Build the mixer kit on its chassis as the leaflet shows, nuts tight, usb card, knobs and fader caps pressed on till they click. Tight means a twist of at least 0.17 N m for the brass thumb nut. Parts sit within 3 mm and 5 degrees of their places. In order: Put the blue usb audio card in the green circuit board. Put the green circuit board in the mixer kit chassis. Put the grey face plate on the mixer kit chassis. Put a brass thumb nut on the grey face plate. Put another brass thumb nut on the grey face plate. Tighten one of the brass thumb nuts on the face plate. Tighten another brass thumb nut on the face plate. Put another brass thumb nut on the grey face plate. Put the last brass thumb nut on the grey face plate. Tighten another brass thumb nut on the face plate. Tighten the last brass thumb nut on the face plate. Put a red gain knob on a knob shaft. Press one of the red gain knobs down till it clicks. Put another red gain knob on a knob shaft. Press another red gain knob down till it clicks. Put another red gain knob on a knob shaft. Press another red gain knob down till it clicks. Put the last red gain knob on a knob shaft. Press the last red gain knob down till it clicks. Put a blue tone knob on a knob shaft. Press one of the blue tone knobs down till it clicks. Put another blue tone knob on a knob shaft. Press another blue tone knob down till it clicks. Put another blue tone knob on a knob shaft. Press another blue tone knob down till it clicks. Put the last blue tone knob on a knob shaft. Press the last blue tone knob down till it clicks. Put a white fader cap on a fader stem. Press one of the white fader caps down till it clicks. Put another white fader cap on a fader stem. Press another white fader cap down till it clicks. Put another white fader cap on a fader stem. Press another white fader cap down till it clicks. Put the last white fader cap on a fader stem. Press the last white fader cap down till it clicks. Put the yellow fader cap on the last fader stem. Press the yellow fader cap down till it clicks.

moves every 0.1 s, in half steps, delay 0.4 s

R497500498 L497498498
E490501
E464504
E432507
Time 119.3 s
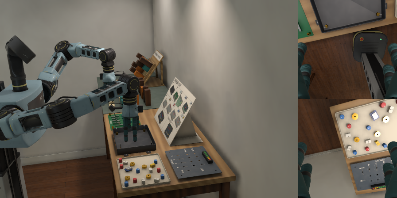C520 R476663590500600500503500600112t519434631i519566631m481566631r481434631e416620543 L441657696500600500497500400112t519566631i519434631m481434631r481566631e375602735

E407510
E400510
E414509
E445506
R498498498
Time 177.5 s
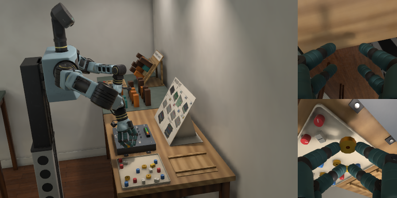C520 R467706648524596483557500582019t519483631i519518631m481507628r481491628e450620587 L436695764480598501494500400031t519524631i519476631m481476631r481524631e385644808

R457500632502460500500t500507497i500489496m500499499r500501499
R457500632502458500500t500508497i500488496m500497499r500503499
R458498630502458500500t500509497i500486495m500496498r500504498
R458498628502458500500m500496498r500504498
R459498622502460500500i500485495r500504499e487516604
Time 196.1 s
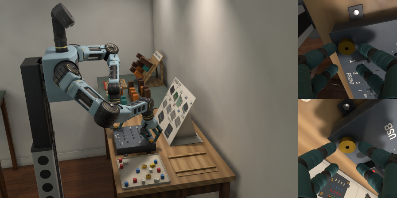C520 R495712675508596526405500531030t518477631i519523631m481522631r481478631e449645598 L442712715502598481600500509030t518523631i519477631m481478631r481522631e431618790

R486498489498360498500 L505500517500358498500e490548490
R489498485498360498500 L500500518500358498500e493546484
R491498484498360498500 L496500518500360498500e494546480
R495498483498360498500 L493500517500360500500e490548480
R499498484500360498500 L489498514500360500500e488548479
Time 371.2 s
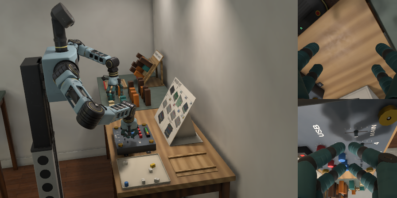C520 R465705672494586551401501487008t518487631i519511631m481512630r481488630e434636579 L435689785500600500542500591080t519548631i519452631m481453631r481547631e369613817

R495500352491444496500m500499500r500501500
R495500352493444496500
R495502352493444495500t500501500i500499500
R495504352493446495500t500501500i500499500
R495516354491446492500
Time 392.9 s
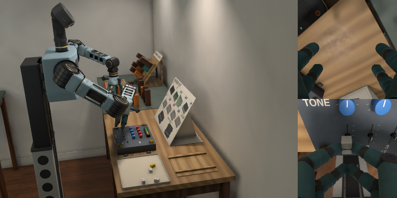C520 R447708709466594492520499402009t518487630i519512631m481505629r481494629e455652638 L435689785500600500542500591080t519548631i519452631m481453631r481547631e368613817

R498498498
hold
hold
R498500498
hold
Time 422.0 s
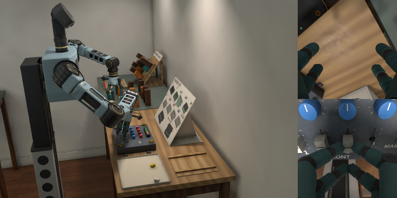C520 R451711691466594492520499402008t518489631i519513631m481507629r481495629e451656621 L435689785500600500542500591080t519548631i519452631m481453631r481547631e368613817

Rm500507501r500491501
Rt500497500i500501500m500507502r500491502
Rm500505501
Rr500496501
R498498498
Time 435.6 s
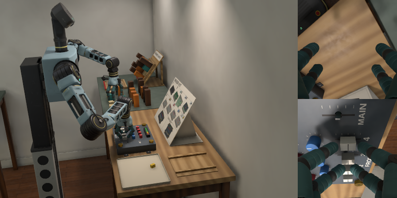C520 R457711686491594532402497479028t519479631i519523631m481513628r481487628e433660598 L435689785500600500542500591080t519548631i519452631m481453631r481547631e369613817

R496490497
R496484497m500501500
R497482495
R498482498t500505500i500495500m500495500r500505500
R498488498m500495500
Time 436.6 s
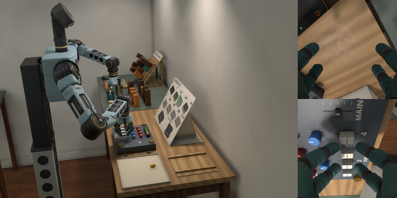C520 R456707686491594532402498479020t519482631i519519631m481518631r481482631e434659597 L435689785500600500542500591080t519548631i519452631m481453631r481547631e369613817

Rt500506500i500495500m500495500r500505500
Rt500506500m500495500r500505500
R498504498t500505500i500495500m500495500r500505500
R498508498i500495500m500495500r500505500
R498512498i500495500
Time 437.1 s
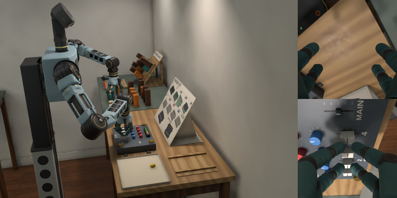C520 R457707686491594532402497479006t519490631i519512631m481511631r481489631e434659597 L435689785500600500542500591080t519548631i519452631m481453631r481547631e369613817

R498512500t500503499i500497499m500497499r500503499
R496514499t500506497i500492496m500492496r500508496
R496516499t500509495i500487493m500487493r500513493
Rt500511494i500483491m500483491r500517491
hold
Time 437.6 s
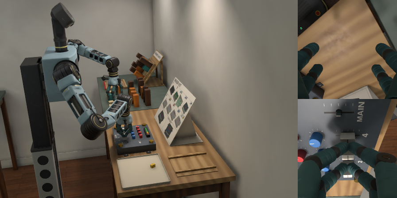C520 R457708686491594532402498479000t519495632i519508632m481507632r481493632e434659597 L435689785500600500542500591080t519548631i519452631m481453631r481547631e369613817

hold
R498502498
R501494496
R507486485502496500500
R517480469502492500500
R533484439502486500500
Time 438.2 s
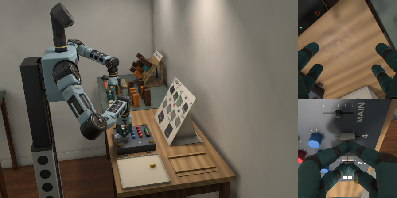C520 R457709686491595531402498479000t518497630i519507630m481505631r481495631e434659597 L435689785500600500542500591080t519548631i519452631m481453631r481547631e369613817

R550492414500480500500t500509496i500484493m500485492r500515492
R564496393500476498500t500503498i500491496m500492495r500508495
R571498382500472498500t500491500i500504499m500506499r500494499
R574500376502472498500t500482500i500514500m500516500r500484500
R574500376502470498500t500483501i500515501m500516501r500484501
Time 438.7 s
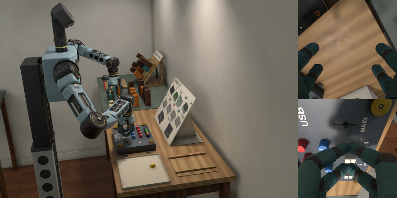C520 R461706679489594531404497473000t518497630i519507630m481505631r481495631e434656594 L435689785500600500542500591080t519548631i519452631m481453631r481547631e369613817

R576504375500470498500t500489501
R574510376500470498500
R571528382500472498500
R564544393500476498500
R547548418500482498500
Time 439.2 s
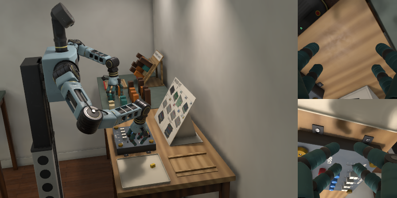C520 R478706652483594530412499453023t518480631i519519631m481519631r481481631e433644583 L435689785500600500542500591080t519548631i519452631m481453631r481547631e368613817

R531538445498486498500
R514522470
hold
R498502498
hold
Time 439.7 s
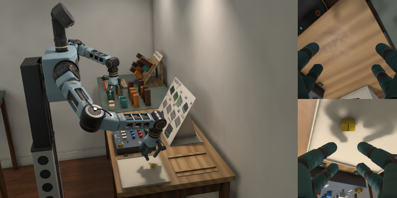C520 R492714628478593528422500437028t518478631i519522631m481522631r481478631e436643583 L435689785500600500542500591080t519548631i519452631m481453631r481547631e368613817

hold
hold
hold
R498500502
hold
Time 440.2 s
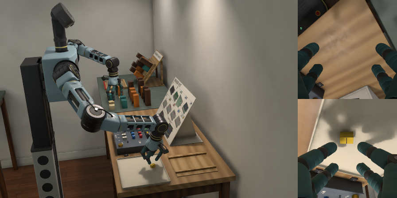C520 R494716625478594526424500435028t518478631i519522631m481522631r481478631e437643585 L435689785500600500542500591080t519548631i519452631m481453631r481547631e368613817

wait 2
R497502504500502500500
R495508505
R495516505500504500500
R495522503
R497522504
R498520502
R498514502
R496508499t500505500i500495500m500495500r500505500
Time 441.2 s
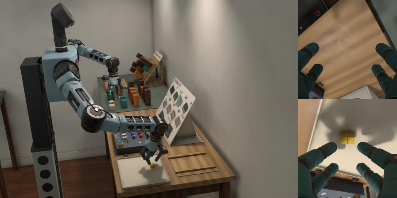C520 R493717626478594526423500436028t518478631i519522631m481522631r481478631e437644585 L435689785500600500542500591080t519548631i519452631m481453631r481547631e368613817

hold
Rt500505500i500495500m500495500r500505500
R498500500t500505500i500495500m500495500r500505500
Rt500502499i500497499m500497499r500503499
Rt500506498i500491497m500492497r500508497
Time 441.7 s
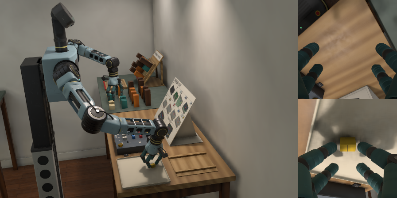C520 R493721627478594526423500437027t518479631i519521631m481522631r481478631e437646586 L435689785500600500542500591080t519548631i519452631m481453631r481547631e368613817

Rt500509496i500485494m500487494r500513494
Rt500510496i500483493m500487494r500513494
Rt500511496i500483493m500490496r500510496
hold
Ri500483493
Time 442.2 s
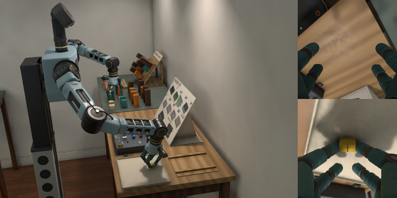C520 R493721627478594526423500437018t518483631i519518631m481514630r481486630e437646586 L435689785500600500542500591080t519548631i519452631m481453631r481547631e368613817

hold
R498496500
R498486502500498500500
R495470503500492500500
R485444513500476500500
R474426525500454500500
R463430540500430500500
R453446550500410502500
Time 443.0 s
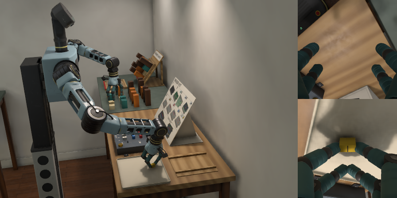C520 R493721627478594526423500436017t518484630i519517631m481506627r481494627e437645586 L435689785500600500542500591080t519548631i519452631m481453631r481547631e368613817

R449468559500396502500
R447486561500390502500
R449496561502388502500
R451498562502388502500
R453498560500390502500
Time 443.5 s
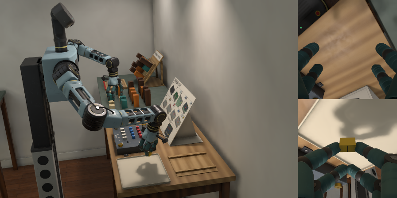C520 R487708633471594515454500411017t518484630i519517631m481506627r481494627e439642585 L435689785500600500542500591080t519548631i519452631m481453631r481547631e369613817

R455498562500390500500
R457498563500390500500e538496546
R457498563500390500500e544484547
R459498563500390502500e545480552
R461500564500392502500e542478553
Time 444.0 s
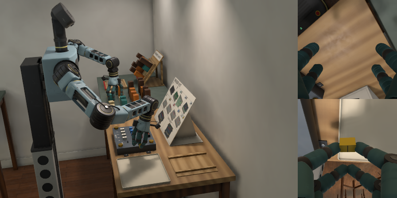C520 R476706646469594487539500408017t518484630i519517631m481506627r481494627e446645594 L435689785500600500542500591080t519548631i519452631m481453631r481547631e368613817

R465500560500402502500e534484552
R469498553502414500500
R478498540502436500500
R485500525502458500500
R491500513
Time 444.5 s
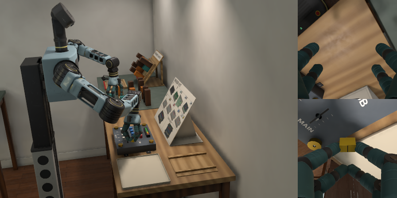C520 R467706661491594467596500472017t518484630i519517631m481506627r481494627e455643606 L435689785500600500542500591080t519548631i519452631m481453631r481547631e369613817

R495500503
hold
R498500498500500500500
hold
hold
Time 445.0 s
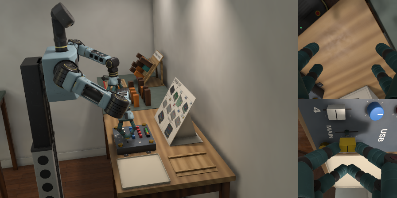C520 R463706670507594466598500519017t518484630i519517631m481506627r481494627e458641613 L435689785500600500542500591080t519548631i519452631m481453631r481547631e369613817

R498504498502498500500
R499508496
R499512496502498498500
R499512496
R499512496502500498500
R499510496502500498500
R499510496
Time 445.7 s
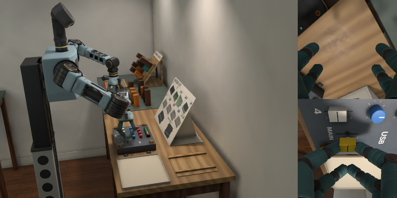C520 R463707670507594467598500520017t518484630i519517631m481506627r481494627e458642613 L435689785500600500542500591080t519548631i519452631m481453631r481547631e368613817

R498510498
R498512498
R498512498
hold
hold
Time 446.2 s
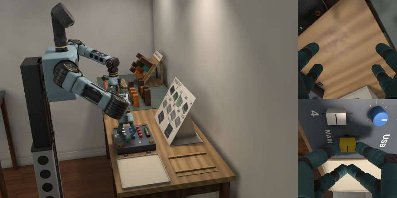C520 R463710669508594468598499521017t518484630i519517631m481506627r481494627e458642612 L435689785500600500542500591080t519548631i519452631m481453631r481547631e368613817

hold
hold
hold
R498500498
hold
hold
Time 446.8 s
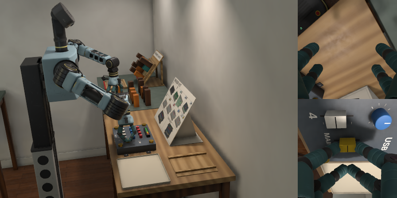C520 R463712669508594468598499521016t518484630i519517631m481506627r481494627e457643612 L435689785500600500542500591080t519548631i519452631m481453631r481547631e369613817

Rt500509497r500505498
Rt500504499i500492498m500497499r500503499
R498500498t500499500i500501500m500501500r500499500
Rt500498500i500503500m500502500r500498500
Rt500496500i500504500m500504500r500496500
hold
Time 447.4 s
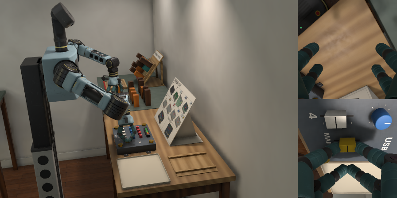C520 R463712669508594468598499521016t518484630i519517631m481506627r481494627e457643612 L435689785500600500542500591080t519548631i519452631m481453631r481547631e369613817

Rt500498500m500506501r500494501
Rm500508502r500492502
Rm500509503r500491503
Rm500507502r500493502
R498498498t500499500
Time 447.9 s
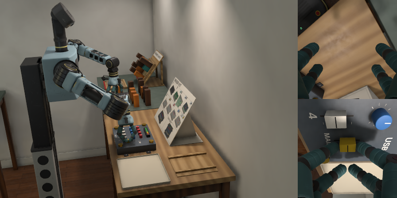C520 R463712669508594468598499521024t518480631i519521631m481510628r481490628e457643612 L435689785500600500542500591080t519548631i519452631m481453631r481547631e369613817

R498492498m500503501r500497501
R498482500
R500478500
R500478500t500501500i500499500m500499500r500501500
R498484498t500504500i500495500m500495500r500505500
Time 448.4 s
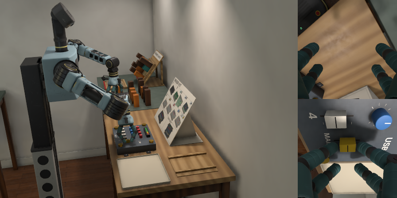C520 R463712669508594468598499521026t518479631i519521631m481519630r481481630e457643612 L435689785500600500542500591080t519548631i519452631m481453631r481547631e369613817

R496490497
Rt500504500i500495500m500495500r500505500
R496496499t500504500i500495500m500495500r500505500
Rt500504500i500495500m500495500r500505500
Rt500504500i500495500m500495500r500505500
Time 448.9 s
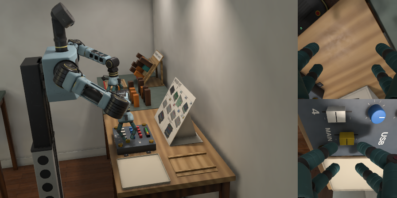C520 R463708669508594468598499521024t518480631i519520631m481519631r481481631e458641612 L435689785500600500542500591080t519548631i519452631m481453631r481547631e369613817

Rt500504500i500495500m500495500r500505500
R498502498t500504500i500495500m500495500r500505500
R498504498t500504500i500495500m500495500r500505500
R498506498t500504500i500495500m500495500r500505500
R498508498t500504500i500495500
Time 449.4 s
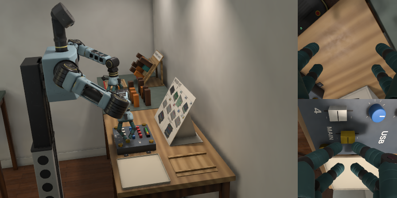C520 R462707670508594468598499521010t518486631i519513631m481512631r481488631e458641612 L435689785500600500542500591080t519548631i519452631m481453631r481547631e369613817

R496512497t500505500i500497500
R497512495t500502499i500496498m500495498r500505498
R497514495t500506497i500490495m500489495r500511495
R497514493t500510495i500484492m500483491r500517491
Rt500511495i500483492m500482491r500518491
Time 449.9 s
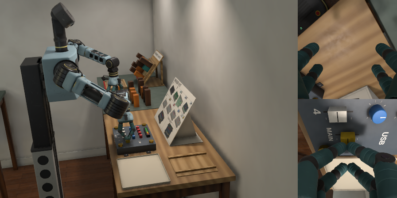C520 R463708670508594468598499521000t518492631i519506631m481507632r481493632e458642612 L435689785500600500542500591080t519548631i519452631m481453631r481547631e369613817

Rr500518491
hold
hold
R497502495
R499492496
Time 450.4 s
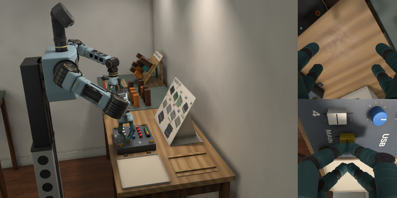C520 R463709670508595469598498521000t518494630i519505630m481505631r481494631e458642612 L435690785500600500542500591080t519548631i519452631m481453631r481547631e369613817

R499478496
R500462492500504500500
R501438474506514501500
R504420448510528502500t500509496i500484492m500483491r500517491
R510420410516548501500t500497500i500497498m500496497r500504497
R514432378522564500500t500475503i500523503m500522502r500477502
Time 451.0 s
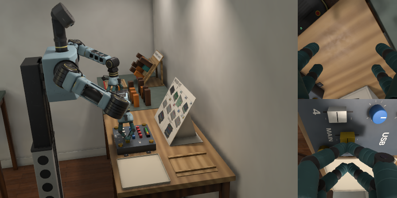C520 R463707669508595469598499521000t518494630i519505631m481505631r481495631e458641611 L435689785500600500542500591080t519548631i519452631m481453631r481547631e369613817

R517458356527576499500t500462501i500541501m500540500r500460500
R516478350527580495500t500465500i500541500m500540500r500460500
R512492358526576493500
R511496376522568490500
R508498410516550491500
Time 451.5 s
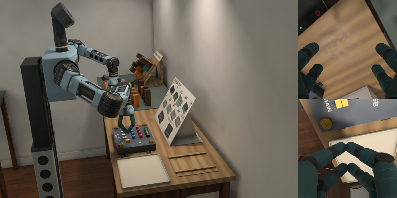C520 R464692656500597477600498494004t518487632i519507631m481508631r481492631e452632593 L435690785500600500542500591080t519548631i519452631m481453631r481547631e368613817

R506498440509534494500
R502500470
R500500488
hold
hold
